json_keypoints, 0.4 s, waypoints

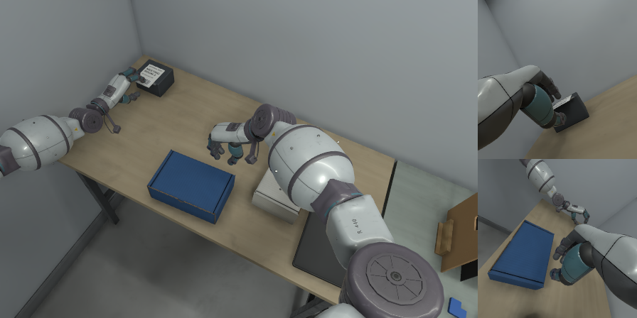R 766 -15 183, 0 0 -100, 9 100 0, 24, tips 21 36 153, 30 80 155, 6 80 154. L 944 458 84, 80 0 -60, -60 0 -80, 39, tips 21 -28 153, 30 -86 155, 6 -87 155. Base. Camera 284 -232 987, 52 18 -84, 45 -89 8
{"right": {"points": [765.8, -14.8, 303.0, 763.4, -36.4, 182.9, 767.6, 7.1, 183.0], "thumb": [21.5, 35.9, 153.0], "index": [30.1, 79.8, 154.7], "middle": [5.8, 80.1, 154.2]}, "left": {"points": [848.2, 458.5, 156.1, 926.7, 458.3, 60.7, 961.8, 458.3, 107.6], "thumb": [21.5, -27.9, 153.5], "index": [29.8, -86.3, 155.1], "middle": [5.9, -87.4, 154.8]}, "base": [0.0, 0.0, 0.000]}

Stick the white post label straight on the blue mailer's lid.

{"right": {"points": [765.8, -15.3, 302.1, 763.2, -37.0, 182.0, 767.4, 7.0, 182.1], "thumb": [21.6, 35.3, 153.4], "index": [30.1, 80.0, 154.8], "middle": [5.7, 79.7, 153.9]}, "left": {"points": [878.2, 458.1, 152.8, 960.9, 458.2, 63.2, 987.0, 458.3, 97.8], "thumb": [22.5, -40.0, 151.5], "index": [29.7, -76.5, 153.1], "middle": [5.9, -80.6, 153.8]}, "base": [0.3, -0.2, 0.000]}
